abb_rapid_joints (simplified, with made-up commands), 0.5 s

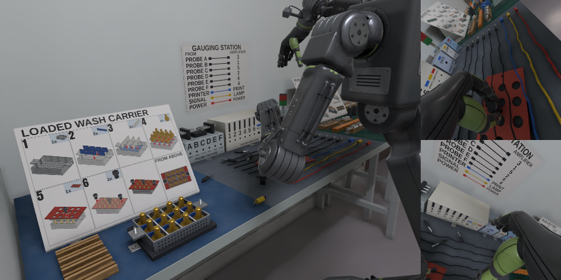R joints 111 11 -86 106 -105 95 -85, 424 51 363, 0 0 -100, 100 0 0, 96, tips 15 -12 123, 21 106 124, 4 106 125, -13 107 122, -28 104 102. L joints -4 31 -16 124 50 -71 -29, 337 131 38, 3 -7 -100, -50 86 -7, 17, tips 15 -29 124, 24 -60 125, 7 -62 125, -10 -40 64, -21 -39 58. Torso joints 471. Base. Camera -444 750 394, 89 -36 -29, -39 -92 -6
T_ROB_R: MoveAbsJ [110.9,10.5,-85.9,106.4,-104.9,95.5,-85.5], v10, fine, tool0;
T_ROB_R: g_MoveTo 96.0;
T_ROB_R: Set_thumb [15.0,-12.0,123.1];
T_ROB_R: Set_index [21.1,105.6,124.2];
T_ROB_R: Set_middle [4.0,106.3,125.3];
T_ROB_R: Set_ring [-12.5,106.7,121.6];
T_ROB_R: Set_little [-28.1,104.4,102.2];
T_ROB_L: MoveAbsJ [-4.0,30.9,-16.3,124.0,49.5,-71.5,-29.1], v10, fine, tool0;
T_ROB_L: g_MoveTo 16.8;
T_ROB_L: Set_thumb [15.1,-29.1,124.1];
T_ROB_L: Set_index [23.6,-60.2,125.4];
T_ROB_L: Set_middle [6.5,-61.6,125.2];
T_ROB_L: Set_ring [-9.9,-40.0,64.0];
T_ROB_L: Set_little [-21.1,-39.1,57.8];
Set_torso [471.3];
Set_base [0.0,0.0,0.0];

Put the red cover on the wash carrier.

T_ROB_L: MoveAbsJ [-1.5,33.7,-11.3,131.1,54.5,-79.0,-23.5], v150, fine, tool0;
T_ROB_L: g_MoveTo 1.2;
T_ROB_L: Set_thumb [16.9,-49.5,118.0];
T_ROB_L: Set_index [21.9,-49.7,122.0];
T_ROB_L: Set_middle [5.7,-50.2,120.8];
T_ROB_L: Set_ring [-9.8,-39.9,58.5];
T_ROB_L: Set_little [-20.7,-39.2,53.5];
Set_base [0.2,-0.2,0.0];
